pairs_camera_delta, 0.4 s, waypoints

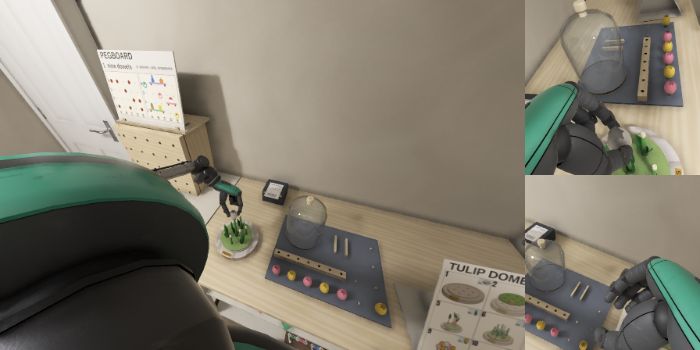R 401 114 238, -40 64 66, 30 -59 75, 30, tips 15 24 125, 21 69 126, 4 70 125, -12 70 122, -28 72 109. L -113 147 684, 7 97 24, -99 10 -10, 9, tips 21 -30 124, 18 -64 125, 7 -45 63, -10 -43 56, -22 -42 51. Base. Head 42 38. Camera 718, 0 -79 -62

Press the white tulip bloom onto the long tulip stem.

R: position x=-1 y=-2 z=+3 rotation rx=-0.2 ry=+0.0 rz=+0.0 grip=-1 thumb thumb_x=+0 thumb_y=+0 thumb_z=+0 index index_x=+0 index_y=+0 index_z=+0 middle middle_x=+0 middle_y=-1 middle_z=+0 little little_x=+0 little_y=+0 little_z=+0 | L: position x=-1 y=+6 z=+2 rotation rx=-0.3 ry=-0.4 rz=+0.5 grip=-9 thumb thumb_x=-3 thumb_y=-23 thumb_z=-8 index index_x=+1 index_y=+23 index_z=-8 middle middle_x=+0 middle_y=+0 middle_z=+0 ring ring_x=+0 ring_y=+0 ring_z=+0 little little_x=+1 little_y=+0 little_z=+0 | base forward=+0 left=+0 turn_left=+0.0
